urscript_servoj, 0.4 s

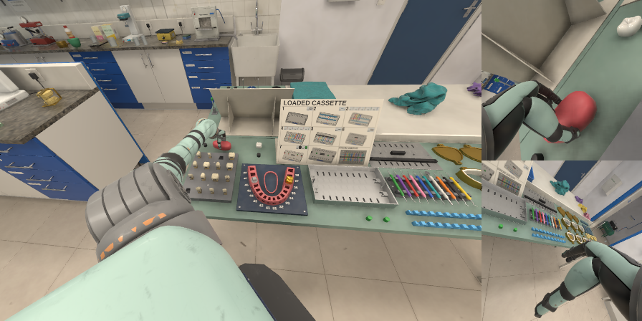R joints 36 -13 18 131 59 -164 56, 439 -224 1041, 0 0 -100, 100 0 0, 81, tips 13 -10 103, 18 89 104, 3 90 105. L joints 12 51 15 51 61 -53 13, 411 699 806, 0 0 -100, -83 -56 0, 29, tips 13 -10 104, 12 -67 105, 5 -37 59. Torso joints 301. Base. Head 52 45. Camera 78 66 1430, 39 55 -74, 78 -62 -5
servoj([0.6199, -0.2188, 0.3189, 2.2800, 1.0251, -2.8616, 0.9802]) # right
rq_move(0) # right
set_thumb([0.013, -0.010, 0.103]) # right
set_index([0.018, 0.089, 0.104]) # right
set_middle([0.003, 0.090, 0.105]) # right
servoj([0.2180, 0.8958, 0.2541, 0.8843, 1.0583, -0.9186, 0.2295]) # left
rq_move(163) # left
set_thumb([0.013, -0.010, 0.104]) # left
set_index([0.012, -0.067, 0.105]) # left
set_middle([0.005, -0.037, 0.059]) # left
set_torso([0.301])
set_base([0.000, 0.000, 0.0000])
set_head([0.8992, 0.7838])

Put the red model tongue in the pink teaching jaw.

servoj([0.6196, -0.2184, 0.3201, 2.2802, 1.0261, -2.8613, 0.9796]) # right
servoj([0.1649, 0.9357, 0.2824, 1.0464, 1.0331, -1.0538, 0.4372]) # left
rq_move(209) # left
set_thumb([0.014, -0.029, 0.101]) # left
set_index([0.014, -0.048, 0.102]) # left
set_middle([0.005, -0.037, 0.054]) # left
set_base([0.000, 0.000, 0.0001])
set_head([0.8981, 0.7841])
